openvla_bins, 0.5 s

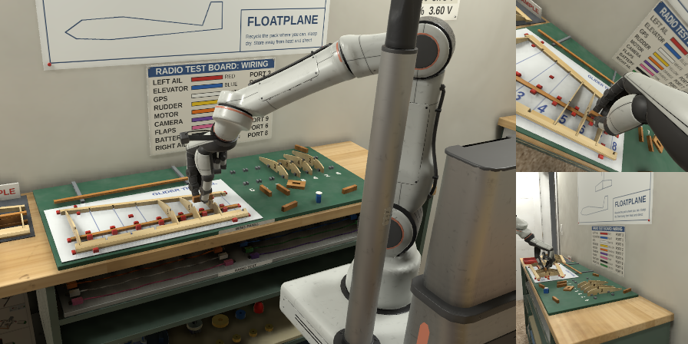R -144 53 1354, -6 91 41, -46 -38 80, 6, tips 21 51 177, 34 77 179, 9 79 179, -14 59 84, -31 57 76. Camera 669, 4 -92 -40

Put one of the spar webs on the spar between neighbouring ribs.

129 130 130 131 132 127 0 128 128 128 128 128 128 128 128 128 128 128 128 128 128 128
